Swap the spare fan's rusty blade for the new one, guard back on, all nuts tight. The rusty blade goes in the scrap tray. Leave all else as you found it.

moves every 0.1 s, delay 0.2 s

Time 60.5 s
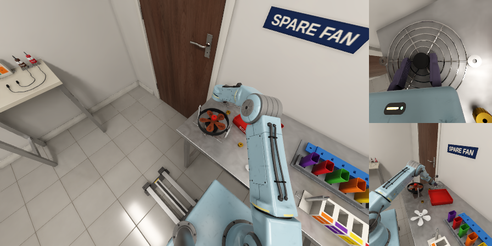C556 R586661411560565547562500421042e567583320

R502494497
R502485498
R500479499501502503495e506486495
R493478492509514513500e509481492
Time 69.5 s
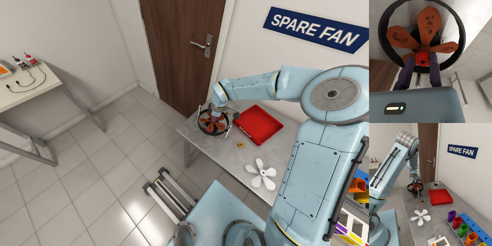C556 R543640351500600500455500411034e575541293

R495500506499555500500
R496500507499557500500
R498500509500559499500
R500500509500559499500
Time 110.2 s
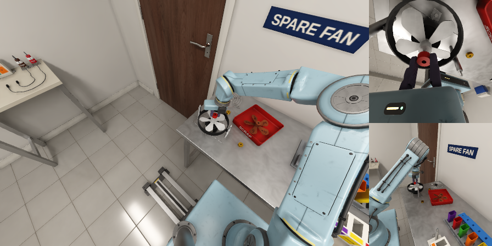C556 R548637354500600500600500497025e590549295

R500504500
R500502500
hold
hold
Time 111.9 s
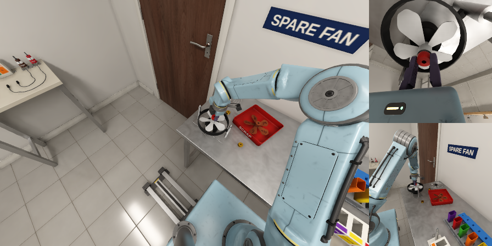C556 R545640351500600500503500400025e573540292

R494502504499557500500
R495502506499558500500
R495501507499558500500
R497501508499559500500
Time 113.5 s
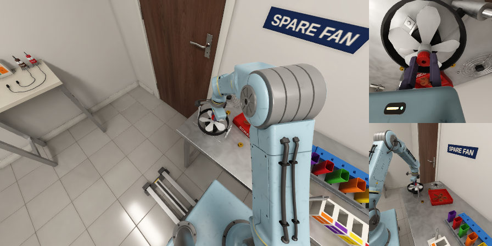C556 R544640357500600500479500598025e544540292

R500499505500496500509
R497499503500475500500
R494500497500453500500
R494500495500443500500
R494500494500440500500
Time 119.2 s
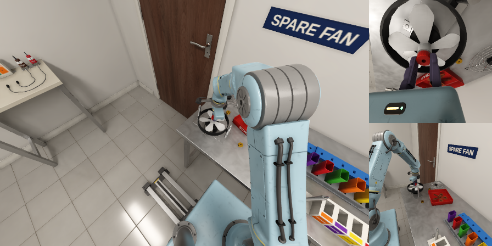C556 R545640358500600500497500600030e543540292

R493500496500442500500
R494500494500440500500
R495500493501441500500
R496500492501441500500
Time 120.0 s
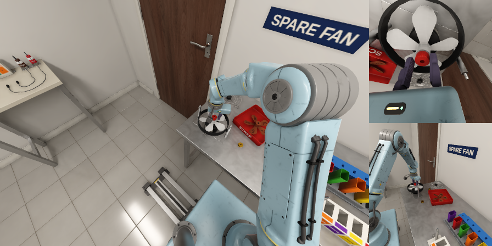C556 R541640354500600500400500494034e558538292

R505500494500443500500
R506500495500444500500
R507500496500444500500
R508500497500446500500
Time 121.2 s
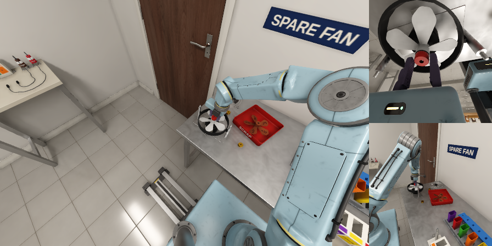C556 R548640352500600500588500453034e584545294

R502500505500466500466e515513505
R497499503500480500500
R496500500500496500500
R497501498500519500500e481486496
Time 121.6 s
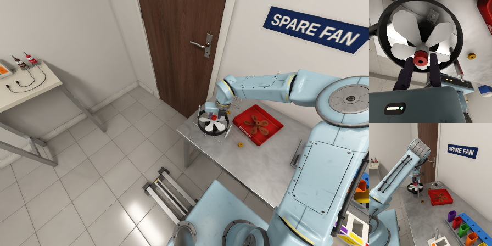C556 R549640354500600500600500501031e592551296

R500500496500540500500e471478492
R499500495500551499500
R499500496499552499500
R498500496499552499500
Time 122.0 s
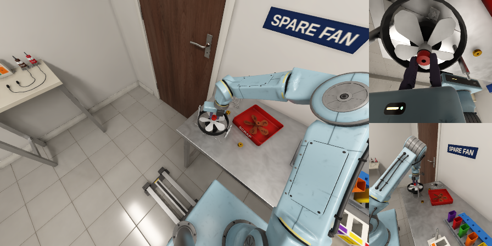C556 R547640353500600500590501457025e583545294

R497500497499552499500
R496500498499553499500
R496500499499554499500
R496500500499555499500
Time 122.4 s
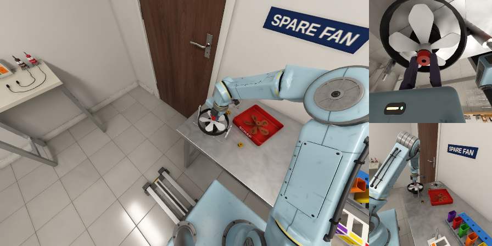C556 R546640351499600500543500410025e576541293

R496500501499556499500
R496500502499557500500
R496500503499557500500
R497500504499558500500
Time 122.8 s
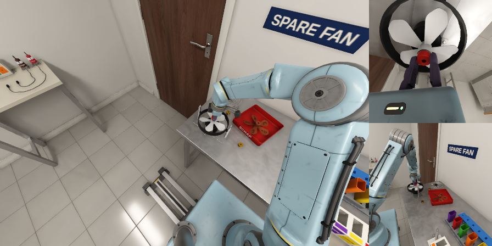C556 R543640351500600501453501412025e567538291

R498500505498559500500
R499500506498559500500
R500500506499558500500
R501500506499560500500
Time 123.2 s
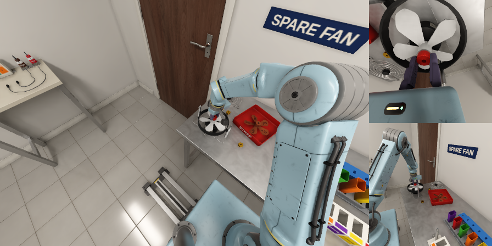C556 R542640354500600501402500480025e558538291

R503500506499560501500
R504500506499559501500
R505500505499559501500
R506500504499559501500
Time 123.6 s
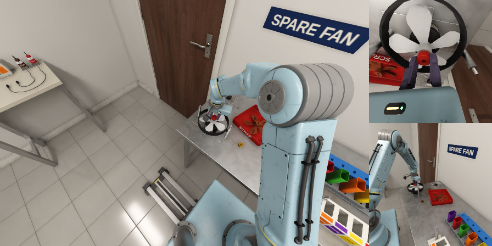C556 R542640356500600500423500564025e550539292

R506500503499559501500
R506500502500556500500
R504500501500538500500
R502500501500516500500
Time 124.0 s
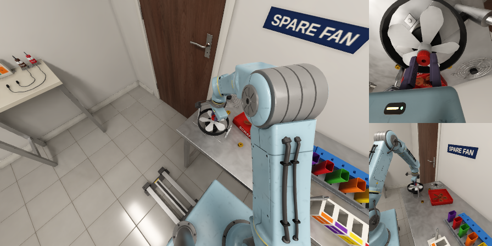C556 R544640357500600500490500599025e542540292

hold
hold
R500500503500499500510
R500500504500495500509
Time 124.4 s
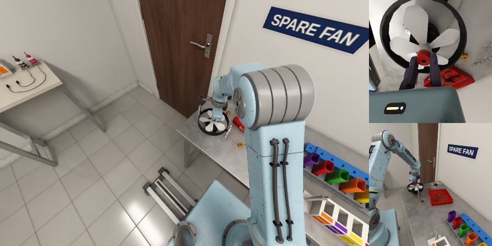C556 R545640357500600500515500599025e541540292

R497500503500474500500
R493500500500452500500
R493500498500443500500
R493500496500441500500
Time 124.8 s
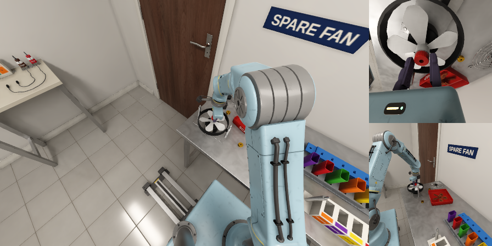C556 R544640358500600500488500599034e544540292

R494500494501440500500
R495500493501441500500
R496500492500441500500
R498500492500441500500
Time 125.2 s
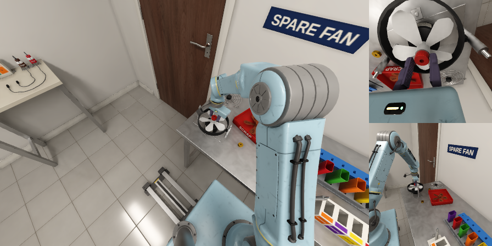C556 R541640356500600500410500544034e552539292

R501500491501441500500
R502500491501440500500
R504500493500443500500
R505500494500443500500
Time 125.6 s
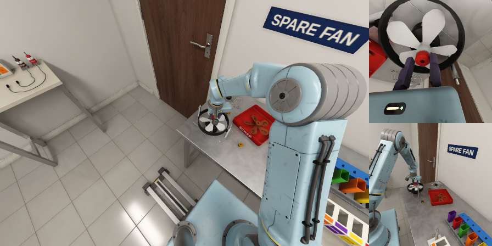C556 R541640352500600500410500456034e560538291

R507500495501445500500
R507500496501444500500
R508501499500445500500
R508501500500445500500
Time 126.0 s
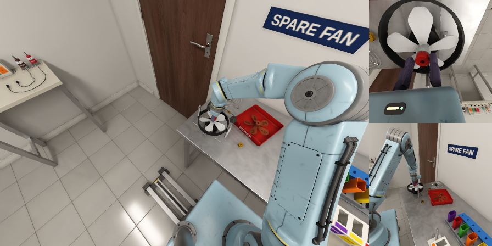C556 R543640350500600500463500407034e570539291

R507500501500446500500
R507500502500448500500
R506500504500449501500
R506500505500449501500
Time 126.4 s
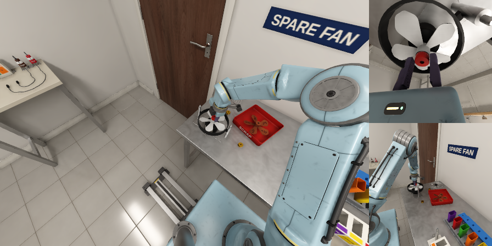C556 R547640351500600500552500415034e578542292

R504500506501450500500e520512505
R503500505501457500500e520514506
R502500504500467500466e515511505
R499500503500482500500
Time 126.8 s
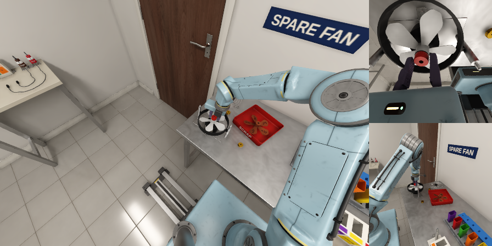C556 R549640353500600500593500464034e587546294

R495500501500497500500
R496501498499521500500e484491497
R499501496499543500500e478486494
R498500495500552500500
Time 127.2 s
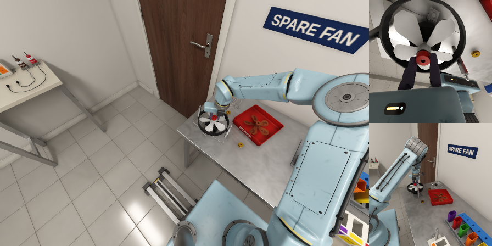C556 R548640353500600500598500481025e585547295

R498500496500553500500
R497500497499552500500
R496500497499554500500
R496500499499553499500
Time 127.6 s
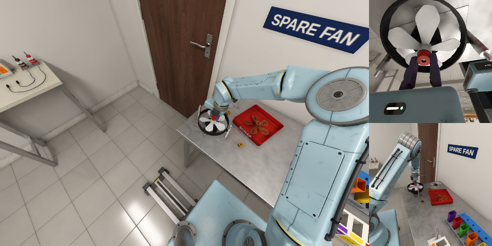C556 R546640352499600500558501419025e578542293

R496500500499554499500
R496500501499556500500
R496500502499558500500
R496501503499557500500
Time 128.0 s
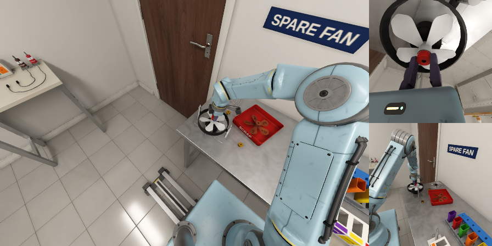C556 R544640351500600501470501404025e569539292

R497501504498558500500
R498501505498558500500
R499501506499559500500
R501501506499557500500
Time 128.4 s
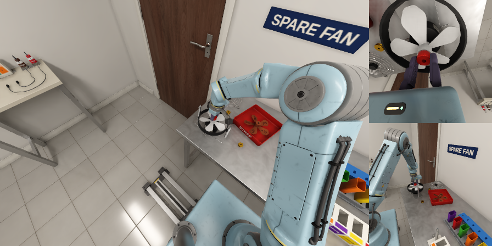C556 R542640353500600501413500451025e560538291

R502501506499558501500
R503501506499558501500
R504501505499558501500
R505501505499558501500
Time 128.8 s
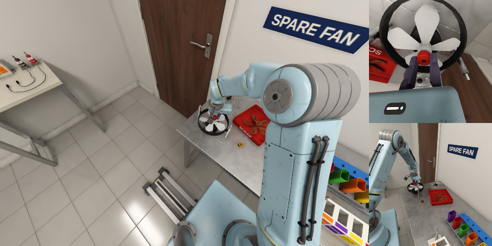C556 R542640355500600501406500535025e552539292

R506501504499558501500
R506501503499549501500
R504500501500527500500
R502500501500509500500
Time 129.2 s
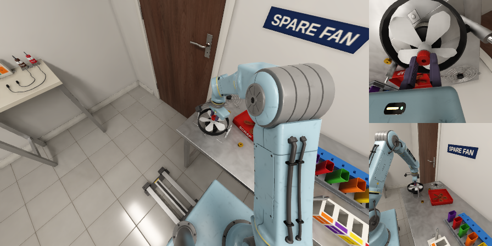C556 R544640357500600500465500594025e545540292

hold
hold
R502500501500511500500
R503500501500522500500
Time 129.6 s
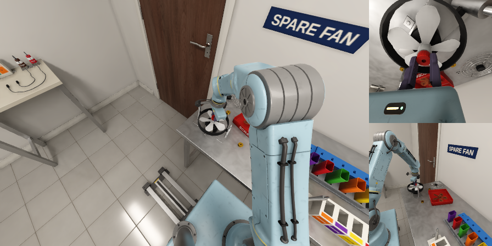C556 R544640357500600500480500598025e544540292

R504500501500526500500
R504500500500528500500
R504500500500529500500
R503500500500528500500
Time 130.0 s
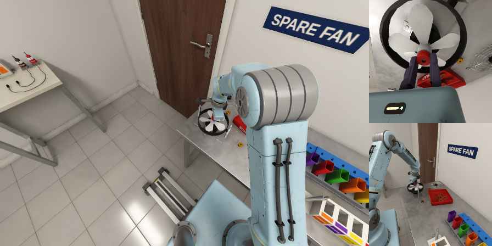C556 R545640357500600500515500599025e541540291

R502500500500518500500
R500500500500507500500
hold
hold
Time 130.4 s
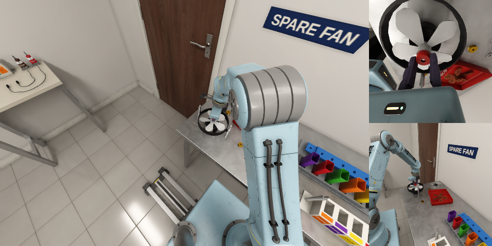C556 R546640357500600500539500592026e538541291

R500500501500502500511
hold
hold
hold
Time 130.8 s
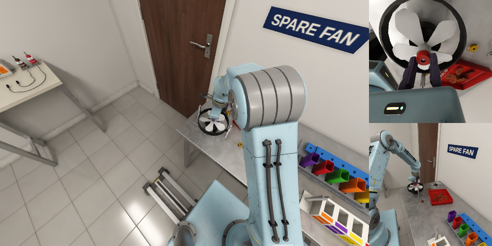C556 R546640357500600500540500592037e538541291

hold
hold
R500497501
R501493502
R501487502
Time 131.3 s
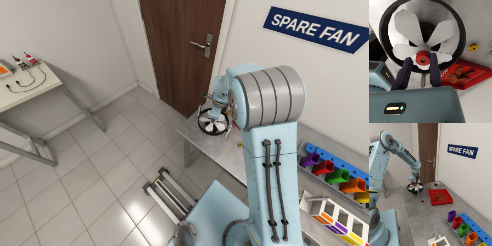C556 R546639357500600500541500591037e538541291

R501482502500496500505
R502482509500478500500
R503486517500459500500
R505493520500451500500
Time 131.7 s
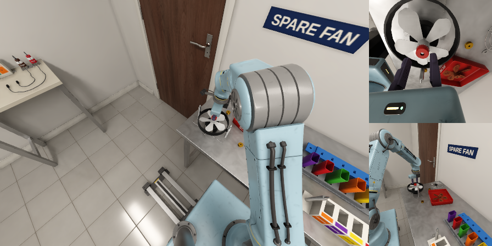C556 R547632361500600500519500598042e541539290

R505498519501451500500
R505501518501451500500
R505503517500451500500
R506504515500452500500
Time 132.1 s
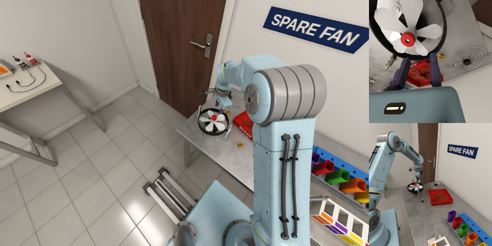C556 R549631368500600500455500589042e549542295

R508505514501452500500
R509505513501452500500
R510505513501451500500
R511505512501452500500
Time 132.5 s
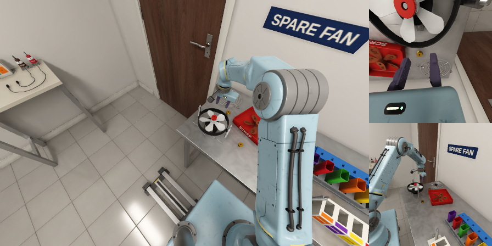C556 R553633375500600500404500527042e557547300

R513506512501452500500
R514506512500452500500
R516507513500451500500
R517507513501451500500
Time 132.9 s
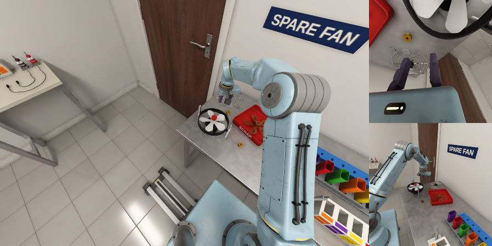C556 R558636379500600500406500465042e566553305

R518507513501452500500
R518507514501453500500
R518507515501456500500
R518507516501457500500
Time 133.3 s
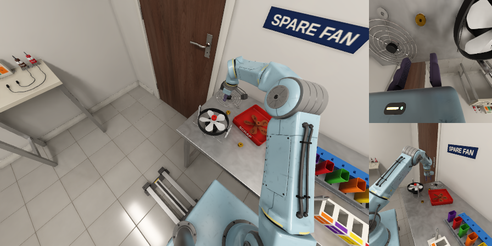C556 R565639385500600500454500411042e574561309

R518507517501456499500
R519508519502455498500
R520509521503455496500
R519510522504461491500
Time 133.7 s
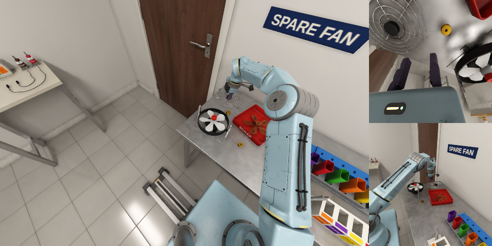C556 R573642393501600501518501402042e579571314

R516510522507470486500
R514509520510482482500
R513508517514492479500e490492499
R509508515517497478500
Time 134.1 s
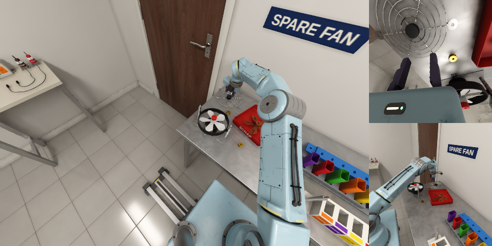C556 R581646402518598513559500420042e577576316

R508508513518500478500
R508508511517501479500
R507508509515500480500
R505507507512500485500
